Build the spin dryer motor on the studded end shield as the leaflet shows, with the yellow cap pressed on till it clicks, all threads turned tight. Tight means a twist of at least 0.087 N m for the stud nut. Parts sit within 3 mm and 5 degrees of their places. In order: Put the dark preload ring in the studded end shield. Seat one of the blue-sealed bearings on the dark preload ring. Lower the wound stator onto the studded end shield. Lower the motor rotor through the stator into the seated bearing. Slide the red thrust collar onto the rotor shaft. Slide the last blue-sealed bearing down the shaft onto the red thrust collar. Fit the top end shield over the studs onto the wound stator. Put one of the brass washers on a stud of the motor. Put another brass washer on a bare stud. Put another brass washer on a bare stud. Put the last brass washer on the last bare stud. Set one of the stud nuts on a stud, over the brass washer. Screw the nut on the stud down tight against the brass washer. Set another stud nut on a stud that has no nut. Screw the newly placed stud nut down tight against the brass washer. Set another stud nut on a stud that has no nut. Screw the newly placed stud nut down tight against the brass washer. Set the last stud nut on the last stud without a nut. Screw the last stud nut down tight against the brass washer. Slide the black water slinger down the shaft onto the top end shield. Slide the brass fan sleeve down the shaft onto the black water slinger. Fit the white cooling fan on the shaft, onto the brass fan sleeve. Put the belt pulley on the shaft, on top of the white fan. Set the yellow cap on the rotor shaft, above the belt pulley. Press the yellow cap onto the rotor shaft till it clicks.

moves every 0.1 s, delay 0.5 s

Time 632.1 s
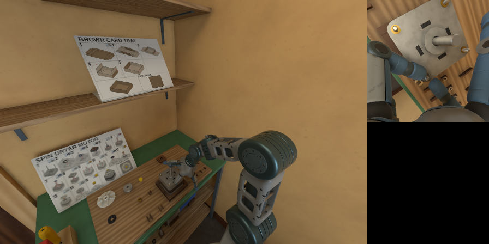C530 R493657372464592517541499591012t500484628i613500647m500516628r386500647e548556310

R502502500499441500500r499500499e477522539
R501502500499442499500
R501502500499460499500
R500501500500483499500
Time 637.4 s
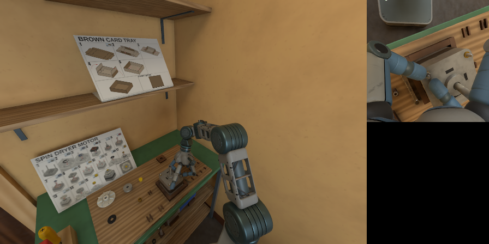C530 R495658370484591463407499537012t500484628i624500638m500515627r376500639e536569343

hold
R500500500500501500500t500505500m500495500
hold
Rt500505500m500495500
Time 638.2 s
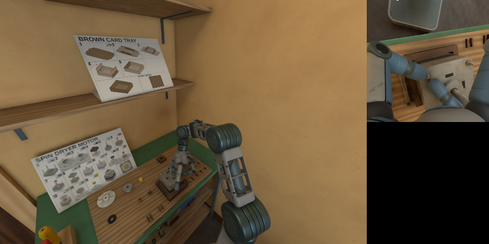C530 R495658370493591460402500518008t500486628i624500638m500514627r376500638e534570344

R499501500500554500500t500506492i493500506m500491489r507500506
R499500500501558501500t500506494i493500505m500491491
R500500500501559501500i493500505r507500505
R500499500500559500500i493500505r507500505
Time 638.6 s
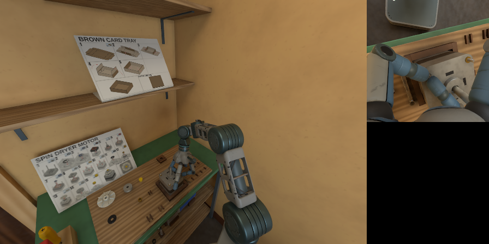C530 R495658370490591461403500525003t500489629i624500638m500511629r376500638e535570344

R500499500499559500500i493500505r507500505
R500500500500558500500i493500505r507500505
R500500500500558500500i493500505r507500505
R500500500500559500500i493500504r507500504
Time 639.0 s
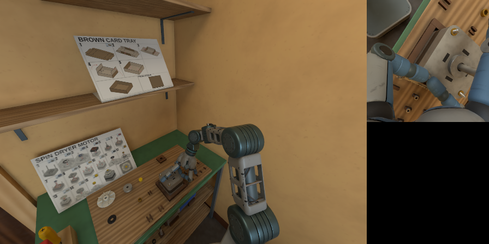C530 R494658371464592482454500589003t500489627i617500644m500511627r382500644e544564332

R500500500500559500500i492500504r507500504e498499488
R500500500500558499500
R500500500501555500500i494500503r506500503
R499500501501535500500
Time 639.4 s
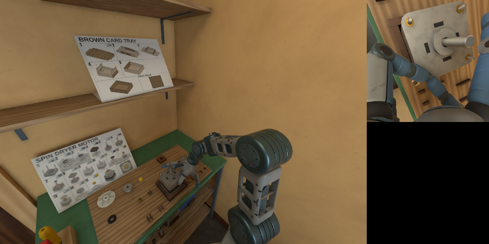C530 R494658372463592516540500591003t500489627i609500650m500511628r390500649e548557314

hold
Rr503500501
hold
Rt500505496m500493493
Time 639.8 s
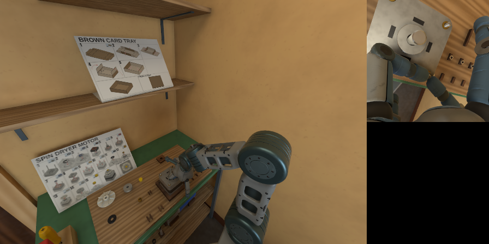C530 R495658373489592539596500527003t500489628i601500654m500511628r397500653e546556308

Rt500502499m500498498r499500500
R500500500499498500500t500499500m500501500
R500500501499488500500t500496500m500503500
R500500501499475499500t500495500m500504500
R499500500499459499500i502500499m500504500r498500499
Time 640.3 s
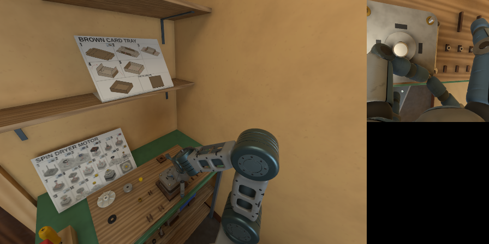C530 R496658373497591541600500507003t500489628i598500656m500511628r403500656e541556310

R498499500499447500500t500499500i513500493r487500492
R498498500500442501500i515500491r482500489
R497498500500440501500i515500491r482500488
R497499499499440501500i514500490r486500490
R499500499499440501500i511500492r491500492e498513540
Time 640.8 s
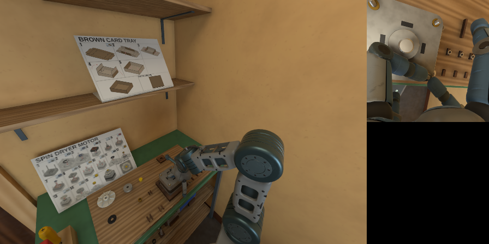C530 R495658373490591539597499525008t500486628i598500656m500513628r401500656e544556309

R501500499499440501500i509500492
R502501498499440500500i506500495r497500497
R501502499499441500500r498500498
R501502500499441500500
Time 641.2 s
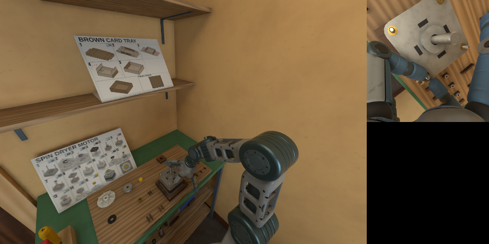C530 R494658372465592520546499589011t500485628i611500648m500515628r386500646e548556311

R502501500499440499500
R501502500499444499500e474521530
R500502500499465499500
hold
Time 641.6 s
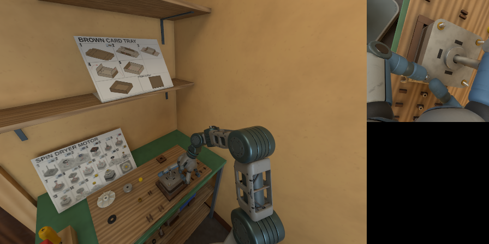C530 R494658371463592485460499591011t500485628i622500640m500515628r377500639e546562328

hold
R500500500500500499500
hold
Rt500505500m500495500
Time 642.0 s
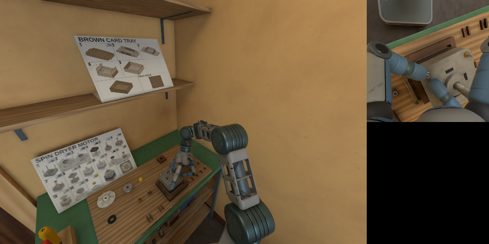C530 R495658370488591461404499528012t500485628i624500638m500515628r376500638e537571343

hold
Rt500505500m500495500
Rt500505500m500495500
R500500500500502500500t500500499m500499500
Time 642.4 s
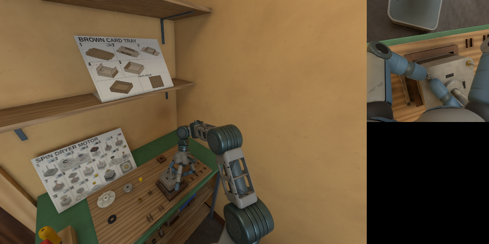C530 R495658370493591460402500517012t500485628i624500638m500515628r376500638e535572345

R499500500500512500500t500502497i499500501m500496496r502500501
R499501500500525500500i497500503r503500503
R500500500500541500500t500503498i496500504r506500505
R500500500500553500500i496500504m500496497r506500505
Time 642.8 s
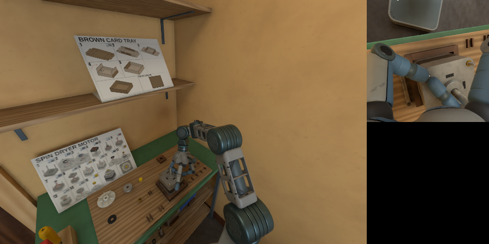C530 R495658370493591460402500517004t500489628i624500638m500512628r376500638e535572345

R500500500500558500500t500504498i496500503r506500505
R499500500500559501500i496500503m500495496r507500505
R499500500501558501500t500504497i496500503m500494496r507500505e517485455
R499500501501558500500i493500505m500494495r506500504
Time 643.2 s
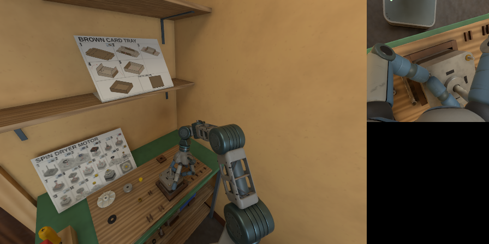C530 R495658370486591462407500536002t500489627i623500639m500510627r377500639e537570343

R500500501500559500500t500505496i493500505r507500504
R500500501500559500500i493500505m500493494r506500504
R500500501500559500500i493500505r506500504
R500501501500559500500t500506495i493500504m500492493r505500503
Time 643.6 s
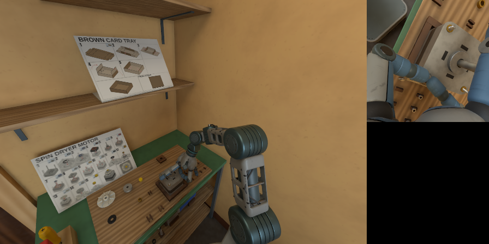C530 R494658371462591485465500594002t500490628i618500643m500511628r384500645e546562328

R500501501500559500500m500491492r505500503
R500500501500555500500i496500502r505500502
R500500501500534500500i495500503r505500502
R500500501500512500500i494500503r504500502
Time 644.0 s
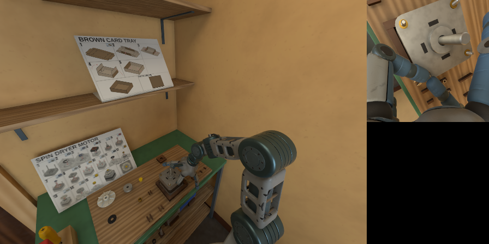C530 R494658372463592516541500591002t500490628i612500648m500510628r391500649e549557310

hold
R500500501500500499500
hold
Ri499500501r502500501
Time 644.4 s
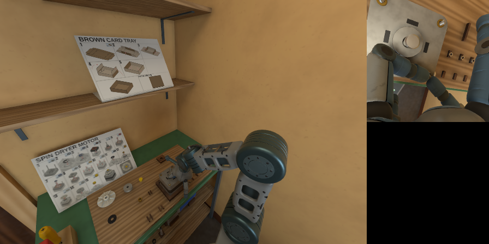C530 R496658373493591540598500517001t500490628i604500652m500510628r397500653e543556309

R500500500500500500500
hold
hold
hold
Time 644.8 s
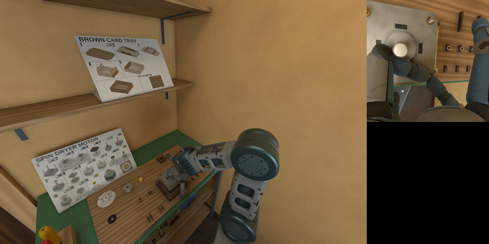C530 R496658373497591541600500506001t500490628i599500655m500510628r401500655e541556310

R500500501499499500500m500492493
R500500501499497500500t500502498m500497497
R500500501499487500500t500499500m500501500
R500500501499475500500t500497500m500503500
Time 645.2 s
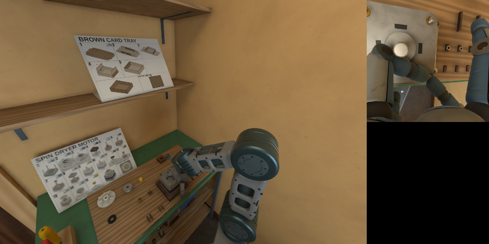C530 R496658373498591542600500506001t500490628i598500656m500510628r403500656e541556310

R499500501500460500500t500495500m500505500
R498500501500447500500
R497498500499441500500i510500494r490500495
R497498500499440501500i518500489r483500490
R498499499499440501500i518500488r479500487
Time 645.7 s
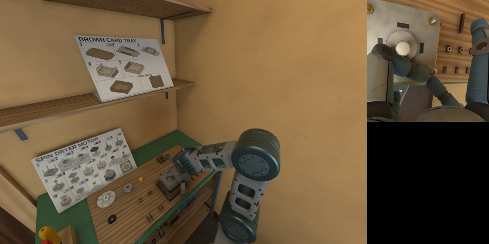C530 R496658373496591541599500511002t500490628i598500656m500510628r403500656e543556309

R499499499499440501500i514500490r486500490
R500500499499440501500i511500491r488500491
R501501498499439501500i508500494r493500494e491519546
R502502498499439500500
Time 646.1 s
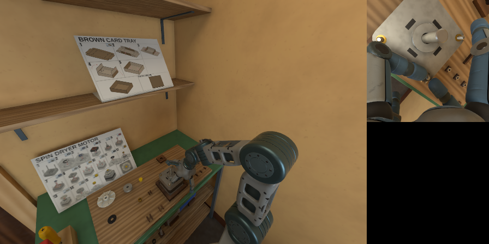C530 R494658373471592527565499576011t500485628i599500655m500515628r401500655e548556308

R503502499499440500500i503500498r498500498
R501502501499440500500r499500499
R501502501499444500500
R501501500499465499500
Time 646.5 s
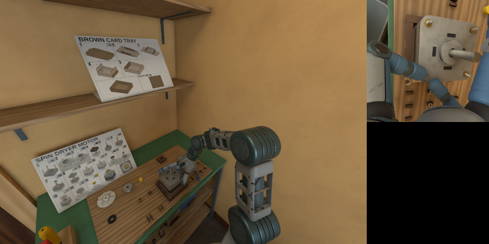C530 R493657371461592493482500598012t500485628i618500643m500515628r382500643e546560323

R501500499500487499500
hold
hold
Rt500505500m500495500
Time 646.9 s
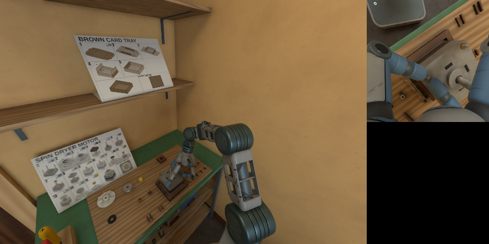C530 R495658370481592465412500547012t500485628i624500638m500515628r377500639e538568340

hold
R500500500t500505500m500495500
R500500501500502500500t500505500m500495500
R500500500500512500500m500499499
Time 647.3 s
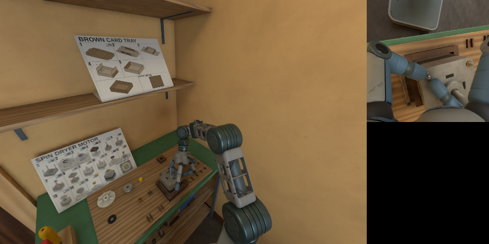C530 R496658370493592460401500517012t500485628i624500638m500515628r376500639e534571344

R499500500500525500500t500502497i499500501m500496496r501500500
R499501500500541500500t500504494i496500504m500493492r504500503
R499501500500553500500t500505493i493500506m500490490r507500506e525486472
R499500500500558501500i493500506m500491492r507500505
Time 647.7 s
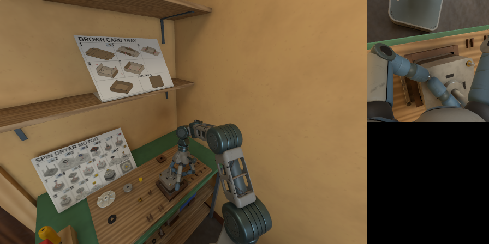C530 R495658370493592460402500517003t500489628i624500638m500511628r376500639e534571344

R500500501500559501500i493500506r507500505
R500500501500559500500i493500505r507500505
R500500501500559500500i493500505r507500505
R500500500500559500500i494500504r507500505
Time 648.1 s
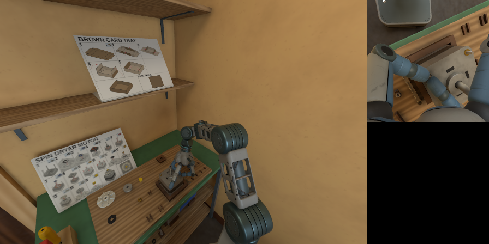C530 R495658370480592465414501551003t500489628i623500639m500511628r378500639e538567340

R500500500500559500500i493500505r507500505
R500500500500558500500i493500504r507500504
R500500500500558500500i495500503r508500504
R500500500500559500500i499500500r507500504
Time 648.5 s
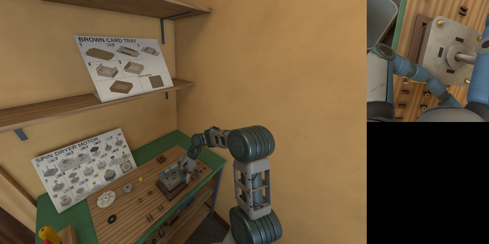C530 R494658371460592494486500599003t500489628i615500646m500511627r386500646e547560323

R500500500500555500500i498500501r506500503
R500499500501534499500i497500502
R500499500500512499500
R500500500500502500500
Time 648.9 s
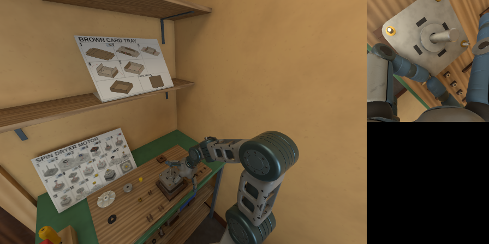C530 R495658372468592524560500580003t500489628i608500651m500511627r393500651e548556308

Rt500507494i500500499
hold
Rt500505495i501500499m500494494
Rt500502498m500498498
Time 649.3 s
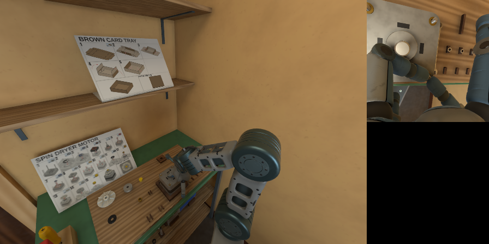C530 R496658373495591540599500511002t500489628i604500653m500511628r401500655e542556310

R500500500499496500500t500499500i498500502m500501500
R500499500499479500500t500496500i499500501m500503500
R499499501500461500500t500495500m500505500
R499499500500449500500m500504500e520502494
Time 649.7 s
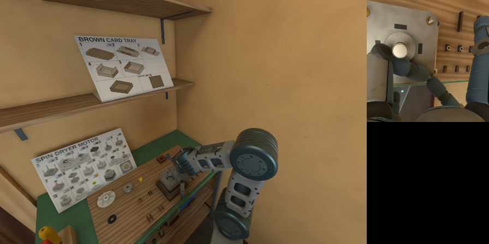C530 R496658373497591541600500507002t500489628i602500654m500511628r402500655e541556310

R497499500499443500500i510500494r488500494
R499499499499440501500i514500491r485500491
R497499500499440501500i513500491r485500491
R498499499499440501500i510500493r486500490
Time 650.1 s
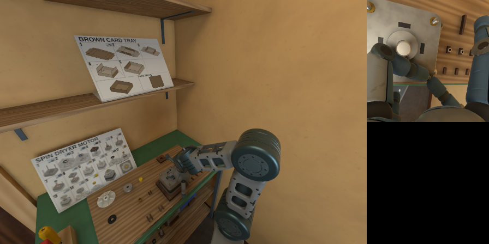C530 R496658373492592540598500520004t500488628i602500654m500512628r402500655e543556309

R500500498499440501500i509500493r489500492
R501501498499440501500i508500493r490500492
R501502499499440501500i506500495
R502502500499441500500
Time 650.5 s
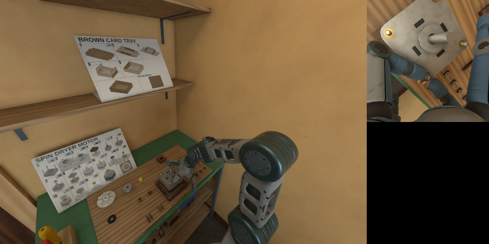C530 R494658372467592521553499585012t500484628i609500650m500515628r394500652e548556310

R502502500499445499500i502500498e480522537
R501502500499465499500
R501502500499487499500
hold
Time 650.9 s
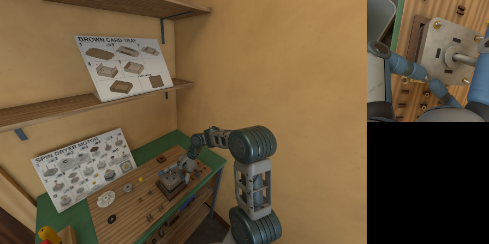C530 R493657371462592487466499594012t500484628i620500642m500516628r379500641e546561326

hold
hold
hold
Rt500505500m500495500
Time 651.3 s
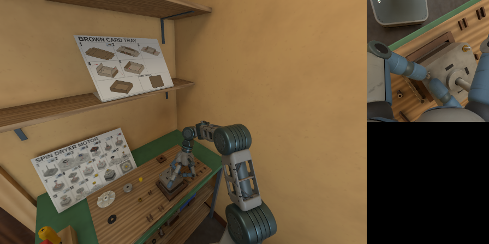C530 R495658370481592465412500547012t500484628i624500639m500516628r376500639e539569341

R500499499
Rt500505500m500495500
R500500500500504501500t500505500m500495500
R500500500500524501500t500505500m500497500
R500500500500545500500t500501498m500498498
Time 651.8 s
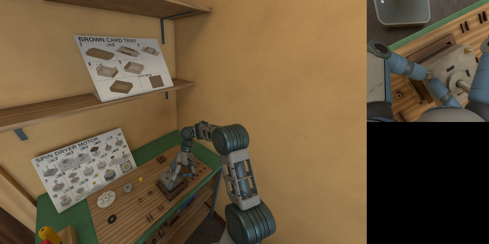C530 R495658370482591464411501545012t500484628i624500638m500516628r376500639e538569342

R499501500500556500500t500503496i498500502m500494494r502500502
R498501500500559500500t500501497i496500504m500496495r504500504
R499500500500559500500i495500504r505500504
R500500500500559500500i495500504r504500504
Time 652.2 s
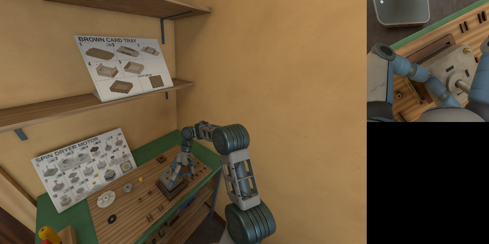C530 R495658370481591464412500547002t500489628i624500638m500511628r376500639e539569341

R500500500500559500500t500503498i496500503m500495496r504500503
R500499500501559500500i493500505r506500504
R500500500501558499500t500503497i493500505m500494495
R500500500500554500500t500504497i493500505r507500505
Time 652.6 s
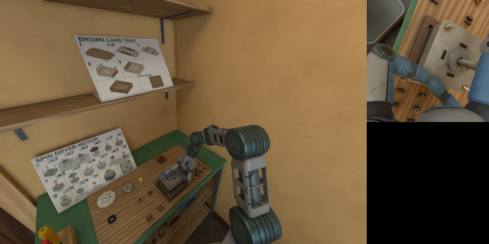C530 R494658371461591488470500595002t500490627i622500640m500511628r378500640e546561327

R500499501500534500500t500504496i493500505m500493494r507500505
R500499500501512500500i493500505r507500504
Rt500505496i494500504m500492493r507500504
R500499500500500499500t500505495m500492492r506500503
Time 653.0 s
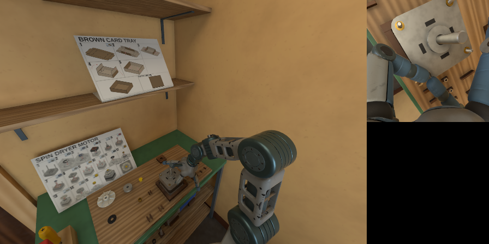C530 R494658372466591522556500583002t500490627i617500644m500511627r384500645e548556309

Rt500506495m500491492r506500503
Ri498500501r506500503
Rt500504496m500493494r503500502
Rt500502499i499500500m500498498r499500500
